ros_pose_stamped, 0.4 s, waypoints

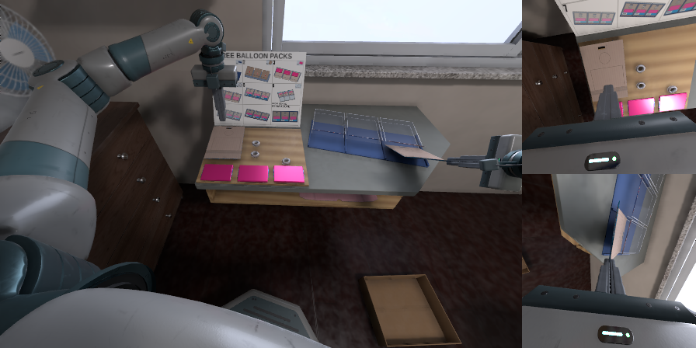R 709 -430 108, 71 9 -70, 69 10 72, 0. L 658 337 150, 0 0 -100, 26 -96 0, 0. Base. Head 18 50. Camera 129 23 543, 61 20 -77, 30 -95 0
right_pose: {position: {x: 0.7087, y: -0.4301, z: 0.1078}, orientation: {x: 0.605, y: 0.695, z: 0.291, w: 0.257}}
right_gripper: {position: 0.0004}
left_pose: {position: {x: 0.6581, y: 0.3366, z: 0.1500}, orientation: {x: 0.991, y: 0.133, z: 0.000, w: 0.001}}
left_gripper: {position: 0.0000}
base: {forward: 0.0000, left: 0.0000, turn_left: 0.000}
head: {pan: 0.308, tilt: 0.869}

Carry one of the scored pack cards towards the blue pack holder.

right_pose: {position: {x: 0.7138, y: -0.4338, z: 0.0967}, orientation: {x: 0.603, y: 0.694, z: 0.295, w: 0.260}}
right_gripper: {position: 0.0000}
left_pose: {position: {x: 0.6567, y: 0.3364, z: 0.1513}, orientation: {x: 0.991, y: 0.135, z: -0.001, w: 0.003}}
base: {forward: 0.0002, left: -0.0002, turn_left: 0.000}
